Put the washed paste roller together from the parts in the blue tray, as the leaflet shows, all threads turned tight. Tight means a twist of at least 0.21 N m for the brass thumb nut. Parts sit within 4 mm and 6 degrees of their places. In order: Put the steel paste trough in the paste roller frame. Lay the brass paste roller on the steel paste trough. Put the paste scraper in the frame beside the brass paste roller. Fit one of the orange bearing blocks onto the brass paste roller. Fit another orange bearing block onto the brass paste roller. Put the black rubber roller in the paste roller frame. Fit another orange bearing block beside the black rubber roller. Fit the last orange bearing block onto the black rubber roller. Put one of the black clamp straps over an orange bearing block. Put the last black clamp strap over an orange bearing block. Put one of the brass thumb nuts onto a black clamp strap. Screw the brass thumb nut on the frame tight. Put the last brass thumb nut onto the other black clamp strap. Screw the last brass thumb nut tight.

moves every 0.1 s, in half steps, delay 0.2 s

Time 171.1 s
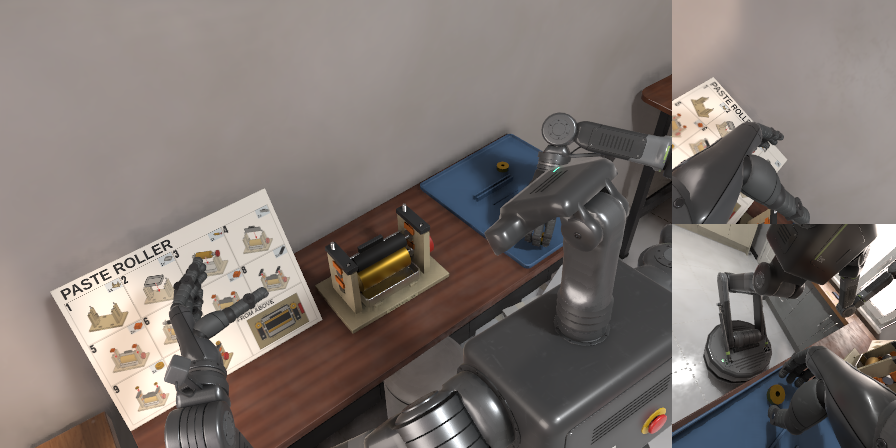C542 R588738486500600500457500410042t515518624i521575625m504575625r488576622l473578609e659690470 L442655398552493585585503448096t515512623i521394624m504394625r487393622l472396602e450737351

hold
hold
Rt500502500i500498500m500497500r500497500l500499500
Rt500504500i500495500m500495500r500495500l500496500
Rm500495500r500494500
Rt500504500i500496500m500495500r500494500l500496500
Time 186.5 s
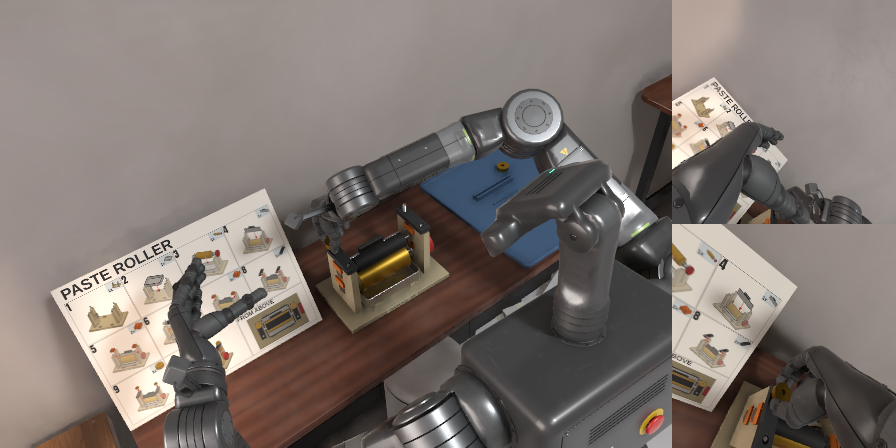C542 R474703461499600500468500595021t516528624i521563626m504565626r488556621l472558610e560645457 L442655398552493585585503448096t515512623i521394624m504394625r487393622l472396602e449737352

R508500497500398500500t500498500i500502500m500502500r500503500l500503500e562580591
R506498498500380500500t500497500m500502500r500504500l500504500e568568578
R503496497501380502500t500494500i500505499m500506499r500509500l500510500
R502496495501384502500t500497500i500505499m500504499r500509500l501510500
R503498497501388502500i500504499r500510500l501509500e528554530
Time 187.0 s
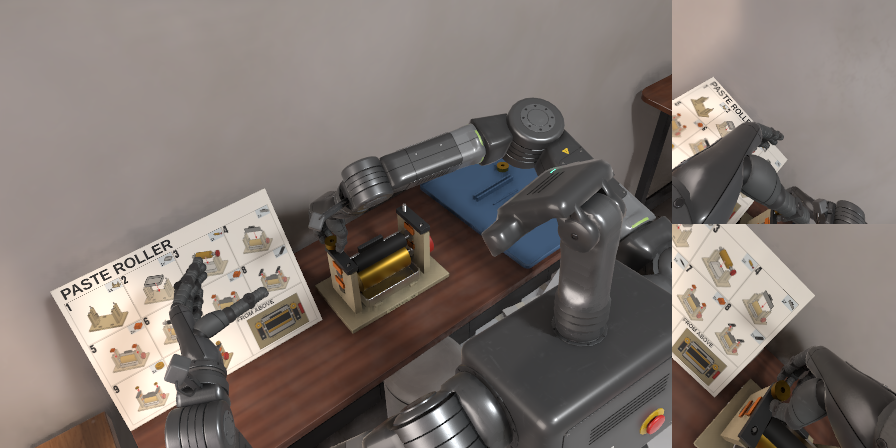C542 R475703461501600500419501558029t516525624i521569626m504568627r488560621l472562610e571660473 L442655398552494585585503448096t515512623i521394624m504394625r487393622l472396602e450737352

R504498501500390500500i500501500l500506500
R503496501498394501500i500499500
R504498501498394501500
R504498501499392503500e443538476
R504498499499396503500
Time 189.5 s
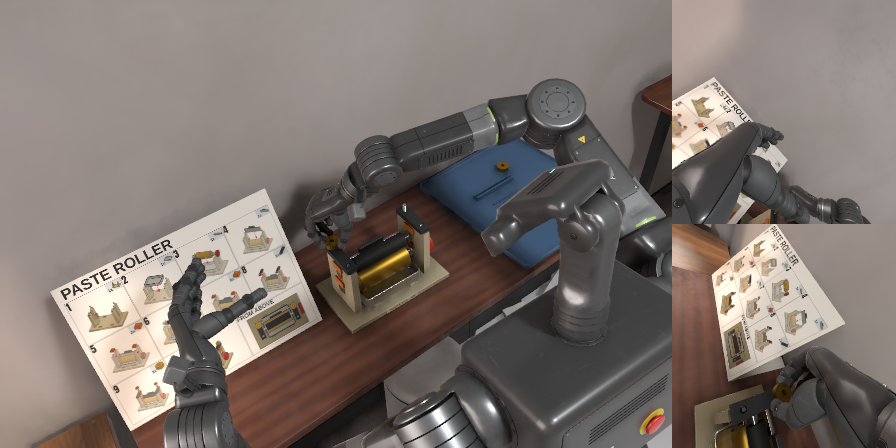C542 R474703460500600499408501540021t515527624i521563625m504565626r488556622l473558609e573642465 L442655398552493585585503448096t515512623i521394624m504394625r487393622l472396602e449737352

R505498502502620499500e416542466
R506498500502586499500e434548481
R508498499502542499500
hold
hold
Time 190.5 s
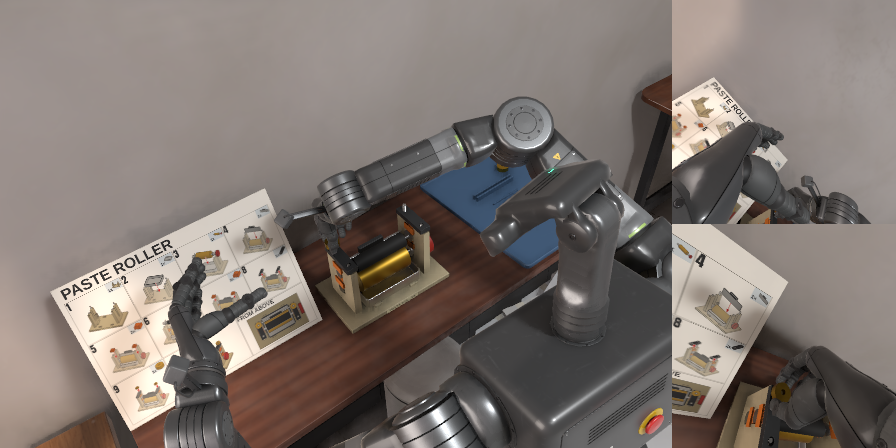C542 R474703461500600500471500596022t516527624i522563626m504565626r488556622l473558609e559646457 L442655398552493585585503448096t515512623i521394624m504394625r487393622l472396602e449737352

R505498496498402501500t500498500i499502500m500502500r500503500l500503500e558572586
R506498498500384500500t500497500i500501499m500502499r500503500l500503500
R506496498500382500500t499495500i500505499m500506499r500509500l500508500
R503498497500386500500t499497500i500505499m500504499r500512500l500509500
R503498497499386503500i500504499l500509500e531556534
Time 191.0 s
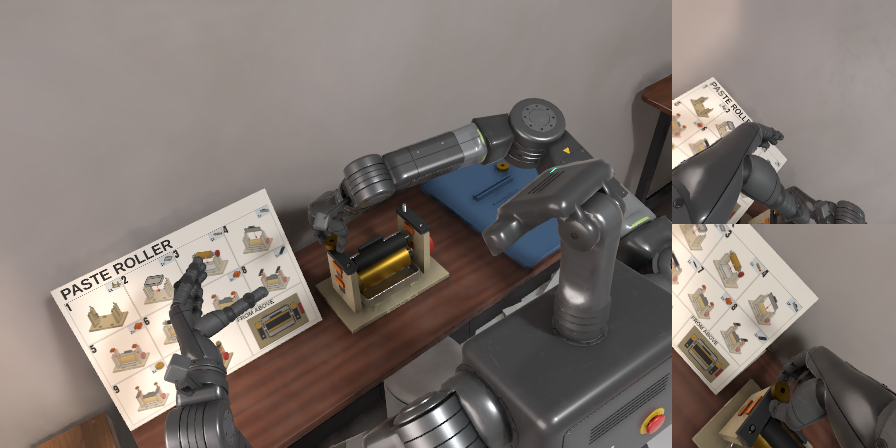C542 R475703461501600500416501554031t516524624i521569626m504569626r488561621l473563609e571660473 L442655398552494585585503448096t515512623i521394624m504394625r487393622l472396602e449737352

R504498499499392503500i500501500r500506500l500507500
R504496501499394503500i500499500r500502500
R504496501498394501500
R504498501500392500500e447538476
R504498499501394502500
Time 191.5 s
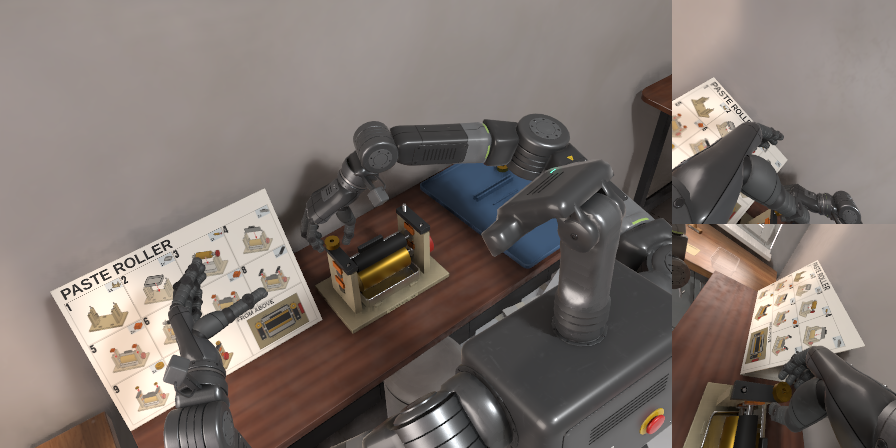C542 R475703460501600500406501467035t516522624i521572625m504572625r488572622l473574610e572673477 L442655398552493585585503448096t515512623i521394624m504394625r487393622l472396602e449737352

R504498499501400502500e423492449
R504500499498410501500t499502500i500498500m500497500r500497500l499499500e420472435
R503496501500442500500t499505500i500496500m500495500r500495500l499496500
Rr500495500e473480471
Rt500501500i500496500m500495500r500495500l500495500
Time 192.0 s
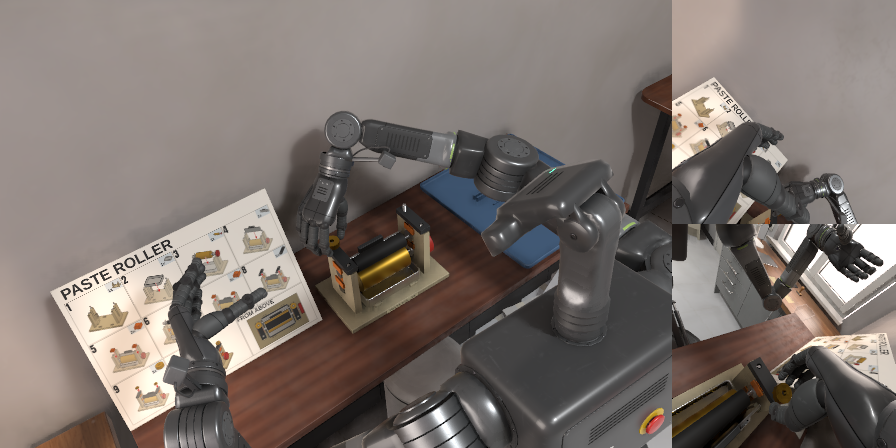C542 R475703460501600499454500411031t515524624i521570625m504569625r488569622l472573610e556672466 L442655398552493585585503448096t515512623i521394624m504394625r487393622l472396602e449737352

R504498501501502502500t500499500i500496500m500495500r500495500l500494500
Ri500496500m500495500r500495500l500494500e502492499
R504498499500508500500i500496500m500500499r500495500l500494500
R504498499502538499500i500496500m500501499r500495500l500494500
R503500501500570500500i500496500r500495500l500494500
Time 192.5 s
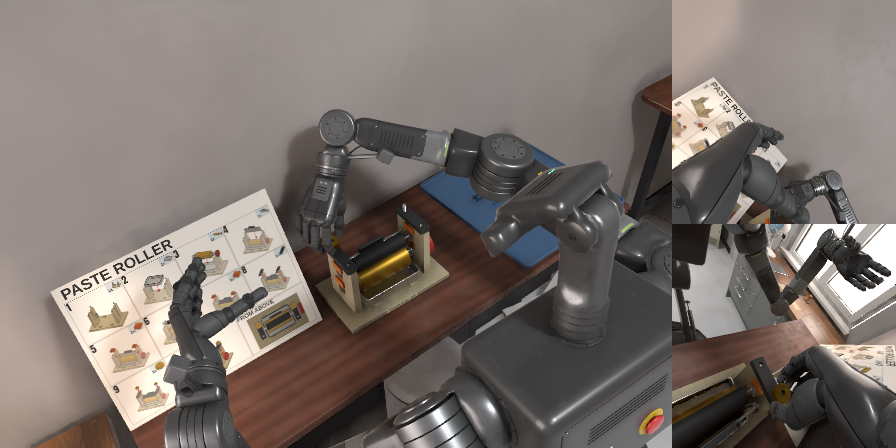C542 R475703460500600500454500411025t515524624i521564625m504564626r488561622l472564610e556670466 L442655398552493585585503448096t515512623i521394624m504394625r487393622l472396602e449737352

R503498501500594500500t500503500i501500500r500499500l500499500
R503498501501604502500t501507499i500498499m500498500
R501498502501608502500t501511497i499496498m500496499
R501498502501606502500t501511497i499494498m500495499e546424499
R501498502501602502500
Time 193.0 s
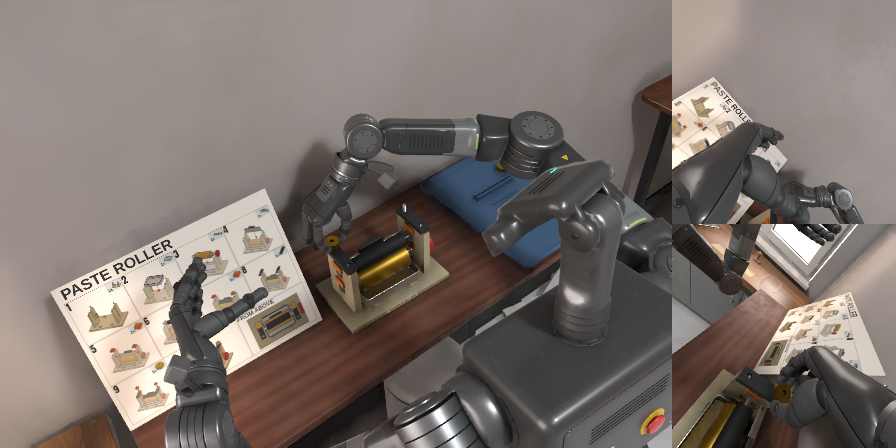C542 R475703460501600500407501463023t515527624i521563625m504566625r488558622l472561610e573664476 L442655398552493585585503448096t515512623i521394624m504394625r487393622l472396602e449737352

R503498501501602502500t500508498e506400458
R503498501501600502500
R503498503500604500500
R503498503500612500500
R503498503502620499500e427484439
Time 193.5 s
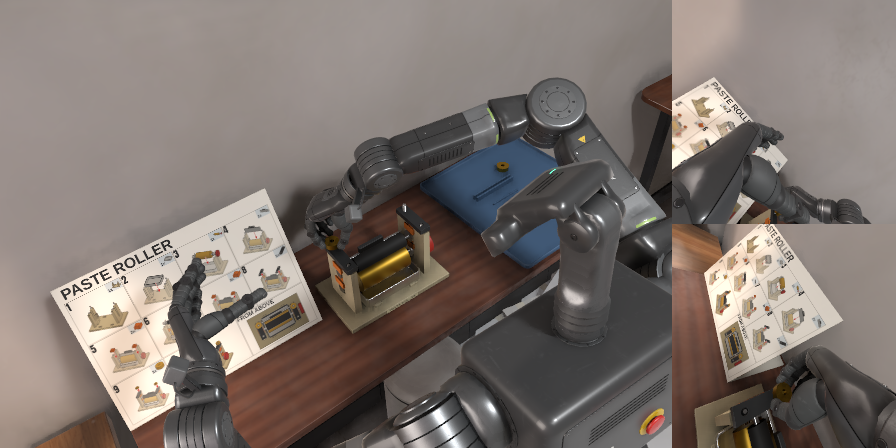C542 R474704460500600499411501545022t515528624i521563625m504566626r488559622l472561610e574643466 L442655398552493585585503448096t515512623i521394624m504394625r487393622l472396602e449737352

R505498502502622499500e416532460
R505498502502594499500t500504499i500497499m500497499e428554481
R507498502502552499500t499500500i500501500m500501500
R508498499501490497500t500499500r500501500l500501500e499542528
R508498497499432498500t500499500i500502500m500502500r500502500l500502500e535568570
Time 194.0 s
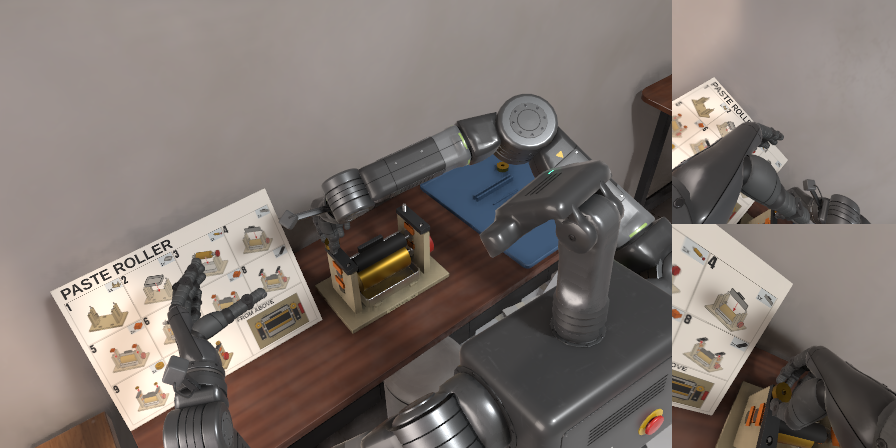C542 R474704461499600500470500595024t516527624i522564625m504566625r488559622l472561610e559647458 L442655398552493585585503448096t515512623i521394624m504394625r487393622l472396602e449737352

R508500497499394498500t500498500i500502500m500502500r500503500l500503500e561580589
R506498498500380500500t500496500i500502500m500503500r500504500l500504500
R503496497501380502500t500498500i500502500m500503500
R502496495499384503500r500502500l500502500
R503498497499388503500i499501499e525550527
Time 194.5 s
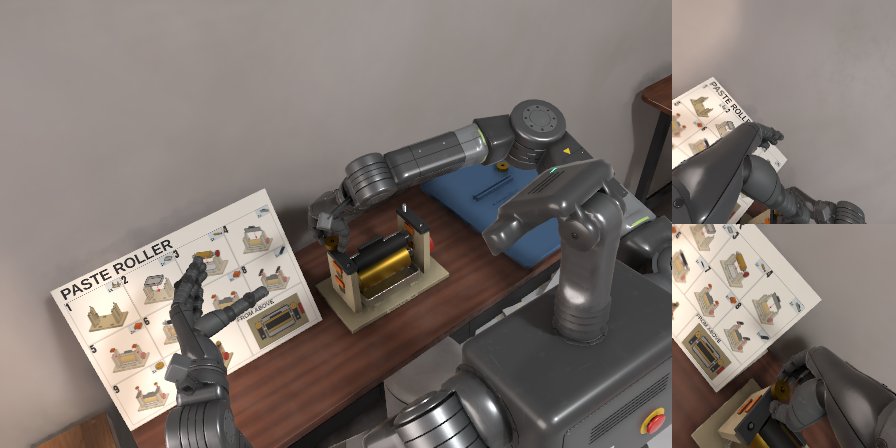C542 R475704461501600500413501549031t516524624i522569626m504571626r488563622l472565610e571661474 L442655398552494585585503448096t515512623i521394624m504394625r487393622l472396602e449737352

R504498501501392502500i499502500m500501500r500503500l500503500
R503496501501394502500t500499500r500508500l500508500
R504496501498392501500
R504498499498392501500t499499501r500505500
R504498499499396503500m500499500e428514460
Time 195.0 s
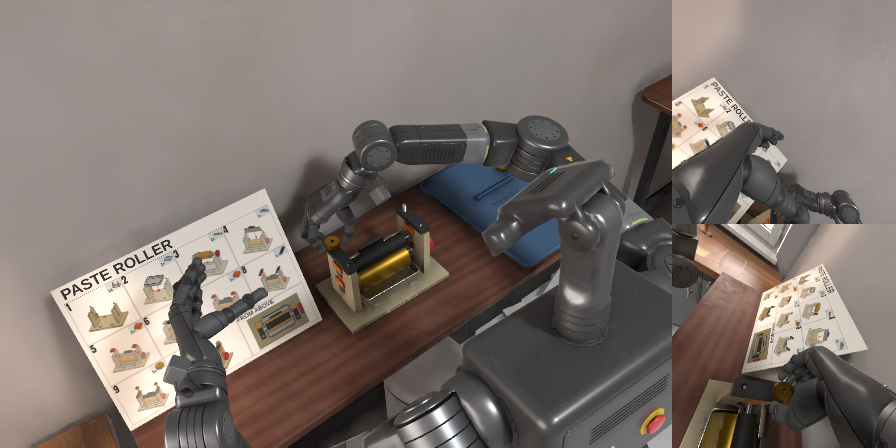C542 R475704460501600501404501470033t516523624i521571625m504572626r488569622l472571610e573671478 L442655398552493585585503448096t515512623i521394624m504394625r487393622l472396602e449737352

R504500499499402503500e421482445
R504496501501420502500t500505500i500495500m500495500r500495500l500496500e428464441
R504496499501452502500t500506500m500494500
Rt500506500i500494500m500494500r500495500l500496500
R504498501t500501500i500494500m500494500r500495500l500494500e498488494
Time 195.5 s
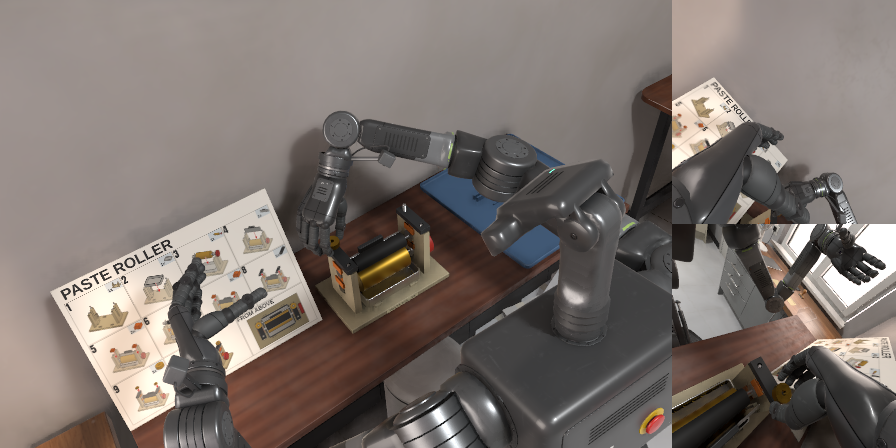C542 R475704460500600500455500411028t515525625i521567626m504568626r488568622l472571610e556672466 L442655398552493585585503448096t515512623i521394624m504394625r487393622l472396602e449737352

R504498499502502499500i500494500m500497500r500495500
R502498499502504499500t500503499i500499499m500498499r500494500l500493499
R503498501502516499500t501509498i500498499m500498499r500495500l500494499
R503498501500548500500t501513497i500497498m500497498l500496500
R503498501500578500500t501512498i500496499
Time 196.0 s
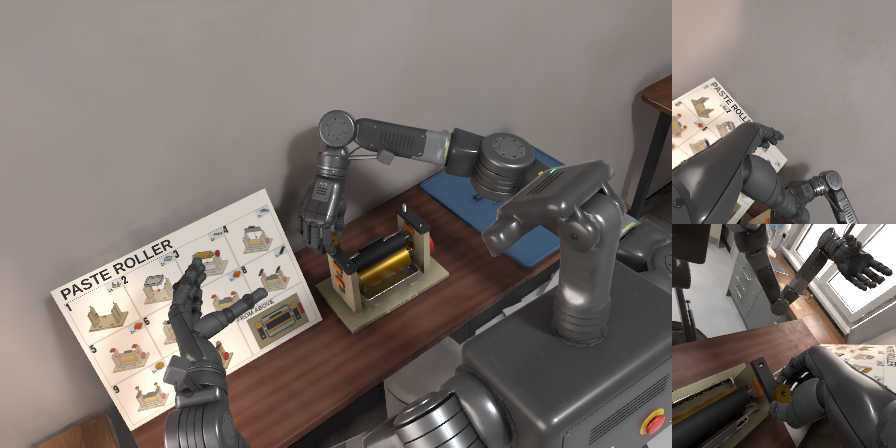C542 R475704460500600500453500412024t515525625i521564625m504565626r487560622l472562609e557670466 L442655398552493585585503448096t515512623i521394624m504394625r487393622l472396602e449737352

R502498499500596500500t500510498
R502496499501604502500i499494499m501495499
R501498497501606502500t500510497i499493498m501494498e560434515
R502498499499604503500t501511497i499492498
R502498499501602502500
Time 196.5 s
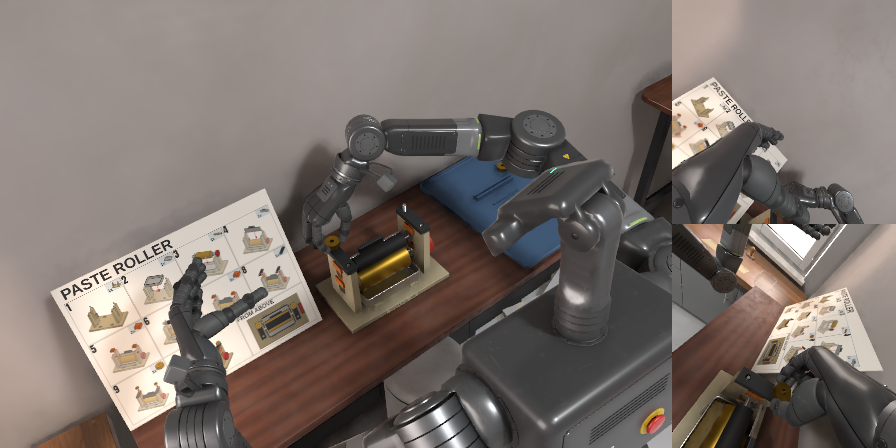C542 R475704460501600500405501468022t515528625i521564626m504566626r488559622l472560609e574663476 L442655398552493585585503448096t515512623i521394624m504394625r487393622l472396602e449737352

R503498501500602500500e499404454
R503498501500600500500
R503498501500606500500
R503498501502614499500e437454429
R503498503504620499500e421500445
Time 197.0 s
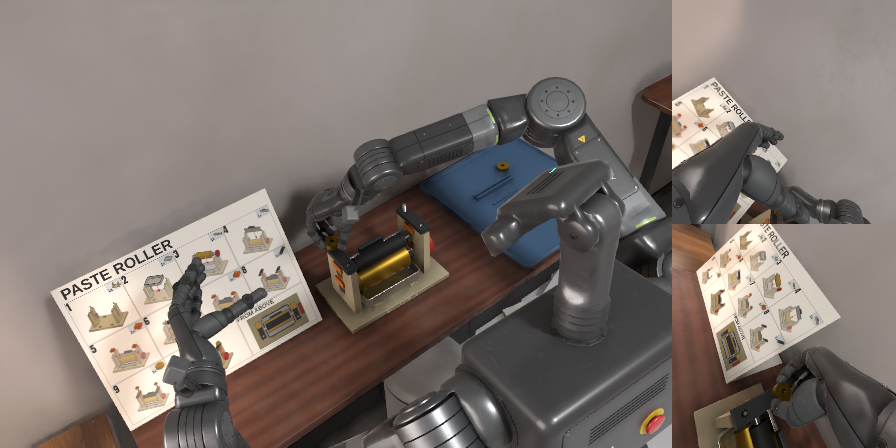C542 R474704460500600499409500541022t515528624i521564626m504566626r488559622l472560609e575646469 L442655398552493585585503448096t515512623i521394624m504394625r487393622l472396602e449737352

R503498503502618499500e413542465
R505498502502582499500e436546480
R506498500501540497500
Rt500509498i500493498
Rt499511498
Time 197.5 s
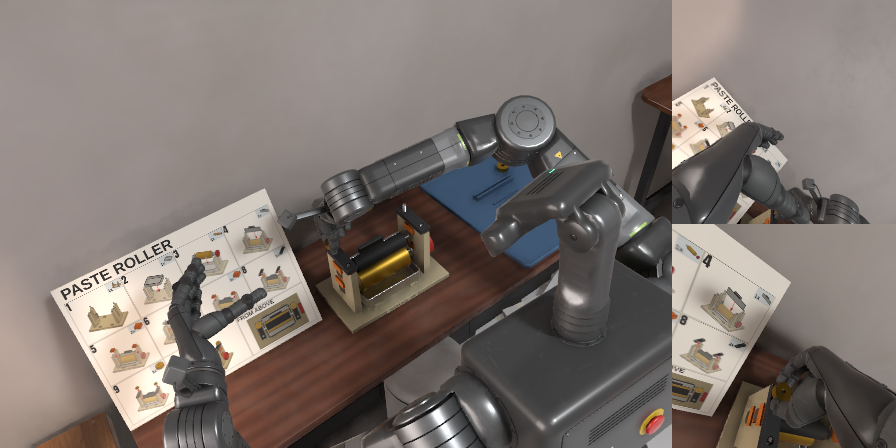C542 R474704461499600500470500596022t516528624i521564626m504566626r488559622l472560609e559647458 L442655398552493585585503448096t515512623i521394624m504394625r487393622l472396602e449737352

Rt499511497i499492498
Rt499506499i499496499m500497499
Rt500501500i500499500m500499500e498512505
R506498498500480500500t500499500i500501500m500501500r500501500l500501500e509526526
R506498498500438500500t500498500i500501500m500501500r500502500l500502500e535554562
R506498498500400500500t500497500i500502500m500502500r500503500l500503500
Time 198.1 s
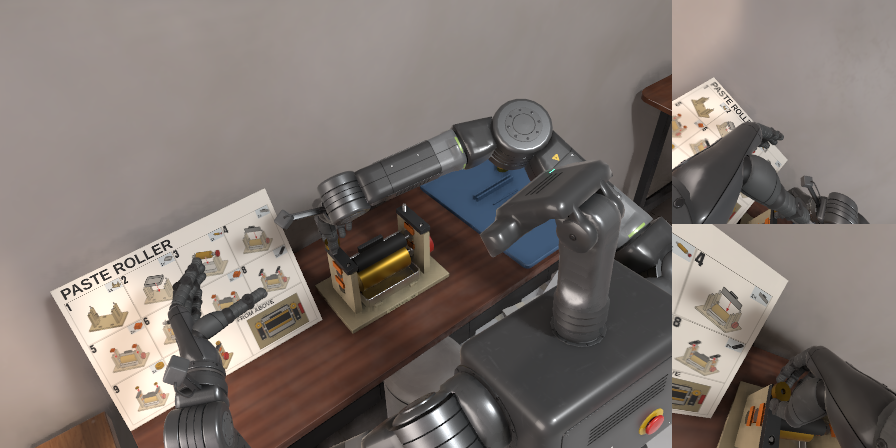C542 R474704461500600500468500595024t517527625i522566626m504567626r488559622l472561609e559649460 L442655398552493585585503448096t515512623i521394624m504394625r487393622l472396602e449737352

R504498499500382500500t500497500i500502500m500502500r500503500l500503500
R504496499500382500500t499496499i500506499m500504499r500509500l500508500
R503496497500386500500i499504499r500509500l501509500
R503496497498388501500t499498500r500508500l500509500
R504496499499392503500
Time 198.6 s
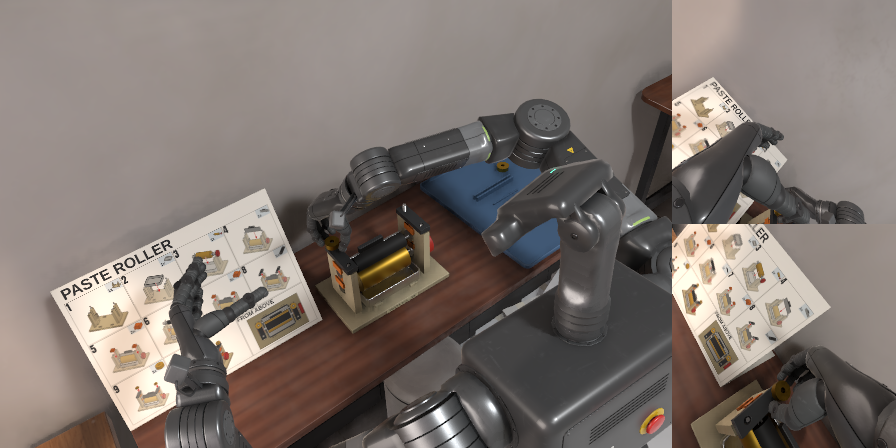C542 R475704461501600500410501543032t516523624i522571626m504570625r487566622l472567610e571660473 L442655398552493585585503448096t515512623i521394624m504394625r487393622l472396602e449737352

R504498501499394503500
R504498501499394503500i500499500
R504498499500392500500e442532474
R504498499500394500500
R504498499500400500500e419486444
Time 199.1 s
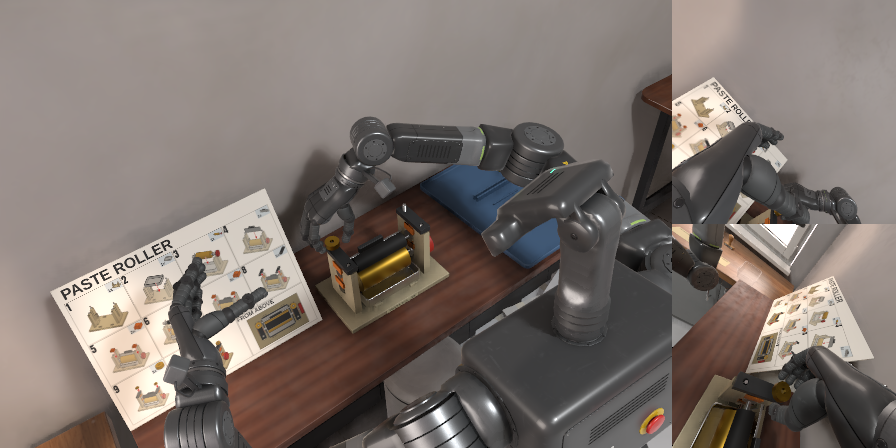C542 R475704461501600500414501449035t515522625i521571625m504572625r487572622l472574610e569676476 L442655398552493585585503448096t515512623i521394624m504394625r487393622l472396602e449737352

R504500499500412500500t500504500i500498500m500497500r500496500l500498500e422468434
R504496501501444502500t500506500i500496500m500496500r500495500l500496500
Ri500496500m500496500r500495500l500495500e477480478
Rt499500500i500496500m500495500r500494500l500495500
Ri500496500m500496500r500495500l500495500
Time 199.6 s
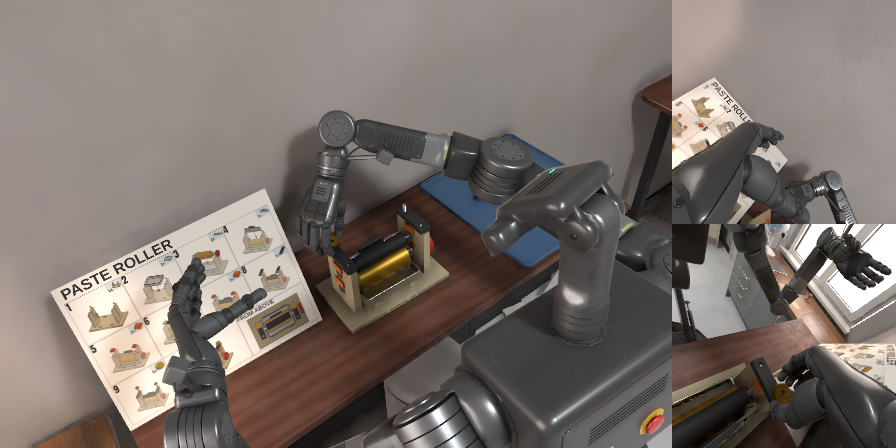C542 R475704460500600500456500410027t516525625i521568625m504568625r487567622l472571610e555672466 L442655398552493585585503448096t515512623i521394624m504394625r487393622l472396602e449737352

R502498499500504500500i500496500m500498500r500494500l500494500
R502498499500512500500i500496500m500501500r500494500l500494500
R502498499500542500500t500503500i501500500m500499500r500498500e546494535
R503498501502572499500t501507498i500498499m500498499
R504498501501594502500
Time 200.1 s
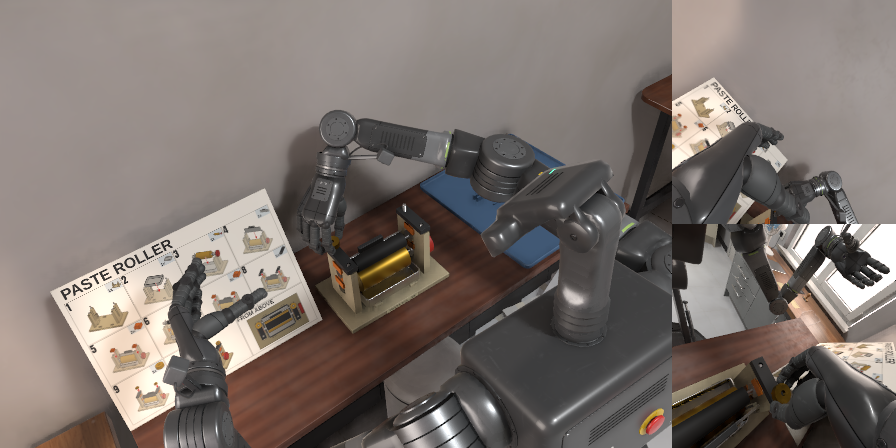C542 R475704460501600500447500415026t515524625i521564626m504566625r487559622l472562610e559671468 L442655398552493585585503448096t515512623i521394624m504394625r487393622l472396602e449737352

R502498499501604502500t501507498i499495498m500498499
R501496497501606502500t501507499i499494498m500497499
R501496497501604502500t502507499i499493498
R502496499499602503500t502509498i499493498e524412479
R502498499499602503500t502510498i500492498m501496499
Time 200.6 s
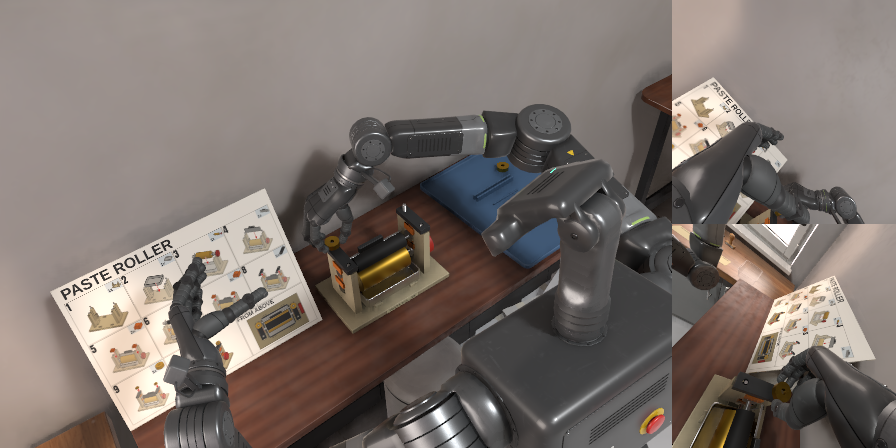C542 R475704460501600500402501481023t514527624i521565625m504566625r487560622l472562610e575661476 L442655398552493585585503448096t515512623i521394624m504394625r487393622l472396602e449737352

R502498499500602500500
R502498499502606499500e458420430
R501498502502612499500t503509498e445444428
R503498501502620499500e427490443
R503498503502620499500t502508498i499492498e415540464
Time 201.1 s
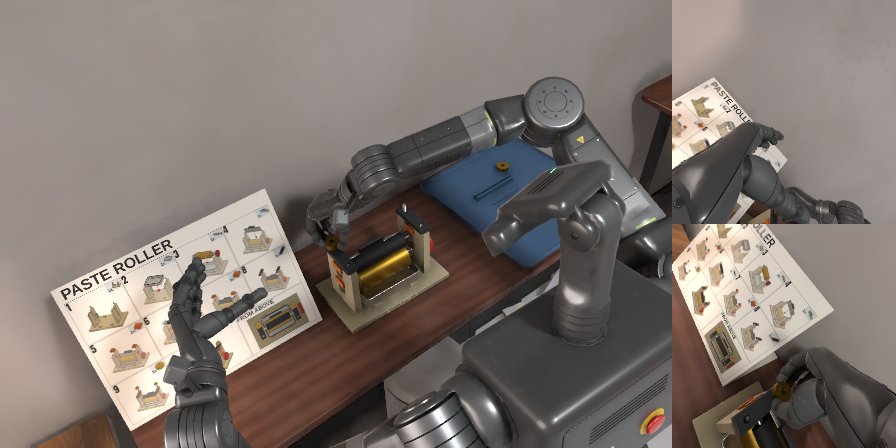C542 R474704461500600499422501562023t514528624i522565625m504566625r487560622l472562610e571642463 L442655398552493585585503448096t515512623i521394624m504394625r487393622l472396602e449737352

R503498501502590499500t500504499i499497499m500498499e429554480
R504498501t499500500i500501500m500501500e460544495
R506498498500482500500t499499500m500502500r500501500l500501500e506548534
R506498498500426500500t500499500i500502500m500502500r500502500l500502500
R506498498500392500500t500498500i500502500m500503500r500503500l500503500
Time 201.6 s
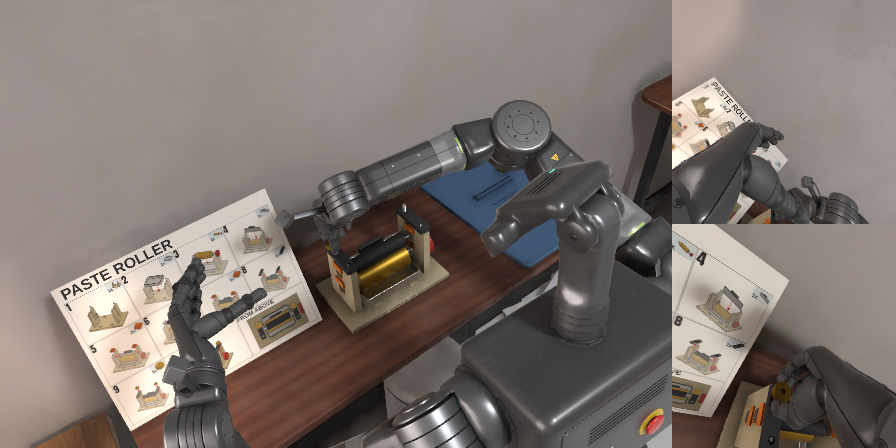C542 R474704461500600500470500595025t514526624i522566625m504566625r487560622l472562610e559649459 L442655398552493585585503448096t515512623i521394624m504394625r487393622l472396602e449737352

R505496496500380500500t500496500i500503500m500504500r500505500l500505500
R503496497501382502500
R501498497499386503500i500502500r500507500l500507500
R504498499499390503500t501499500r500507500l500507500e523556528
R504498499498392501500i499501500
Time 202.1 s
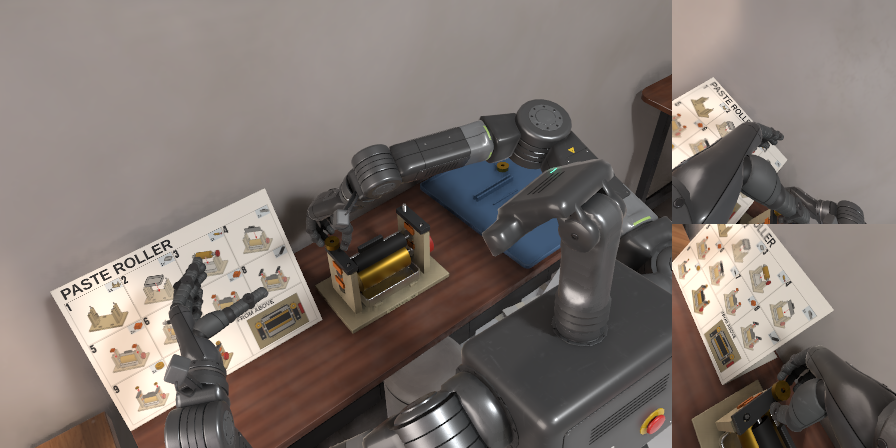C542 R475704461501600500408501538033t514523624i522570625m504571625r487565622l473567610e572660474 L442655398552493585585503448096t515512623i521394624m504394625r487393622l472396602e449737352

R504496499499396503500
R504498499498394501500e459548487
R504498501501392502500
R504498499501396502500e428510458
R503500497500402500500e417486440
